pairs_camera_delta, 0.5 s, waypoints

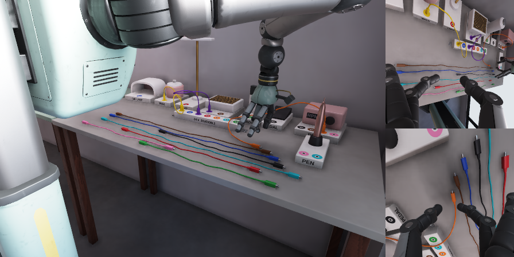R 235 -8 834, 0 91 41, -73 28 -62, 29, tips 0 -24 145, 23 103 129, 0 22 146, -23 103 129. L -276 -264 1034, 56 76 34, 73 -26 -63, 40, tips 0 29 145, 23 -102 130, 0 -28 147, -23 -97 134. Base. Camera 1180, -1 -92 -39

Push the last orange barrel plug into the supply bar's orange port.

R: position x=-9 y=+36 z=+12 rotation rx=-2.3 ry=-5.6 rz=-2.2 grip=-1 thumb thumb_x=+0 thumb_y=+0 thumb_z=+0 index index_x=+0 index_y=+0 index_z=+0 middle middle_x=+0 middle_y=+1 middle_z=+0 ring ring_x=+0 ring_y=+0 ring_z=+0 | L: position x=+0 y=+0 z=+0 grip=+1 thumb thumb_x=+0 thumb_y=+0 thumb_z=+0 index index_x=+0 index_y=-1 index_z=-1 middle middle_x=+0 middle_y=+0 middle_z=+0 ring ring_x=+0 ring_y=-4 ring_z=-3 | base forward=+0 left=+0 turn_left=+0.0
